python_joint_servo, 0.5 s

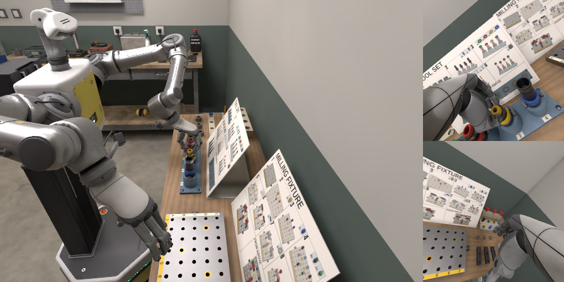R joints 46 133 -61 109 -82 44 -141, 413 -618 294, 0 0 -100, 81 -59 0, 104, tips 9 -10 133, 25 112 135, 7 113 135, -11 113 131. L joints 102 25 -91 106 -119 77 -74, 515 -91 130, 0 0 -100, -100 6 0, 20, tips 15 -32 134, 25 -68 136, 7 -69 135, -11 -63 131. Torso joints 687. Base. Camera 524 -953 735, 8 83 -55, 100 -10 0
right.servo_j([0.794, 2.325, -1.061, 1.894, -1.425, 0.762, -2.462])
right.gripper.move(0.104)
right.move_thumb(0.009, -0.010, 0.133)
right.move_index(0.025, 0.112, 0.135)
right.move_middle(0.007, 0.113, 0.135)
right.move_ring(-0.011, 0.113, 0.131)
left.servo_j([1.782, 0.433, -1.596, 1.846, -2.082, 1.338, -1.291])
left.gripper.move(0.020)
left.move_thumb(0.015, -0.032, 0.134)
left.move_index(0.025, -0.068, 0.136)
left.move_middle(0.007, -0.069, 0.135)
left.move_ring(-0.011, -0.063, 0.131)
torso.move(0.687)
base.move(0.000, 0.000, 0.000)

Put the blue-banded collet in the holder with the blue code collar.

right.servo_j([0.794, 2.326, -1.061, 1.895, -1.425, 0.762, -2.461])
left.servo_j([1.797, 0.453, -1.585, 1.856, -2.061, 1.340, -1.305])
left.gripper.move(0.046)
left.move_thumb(0.013, -0.019, 0.134)
left.move_index(0.025, -0.083, 0.135)
left.move_middle(0.007, -0.084, 0.135)
left.move_ring(-0.011, -0.081, 0.131)
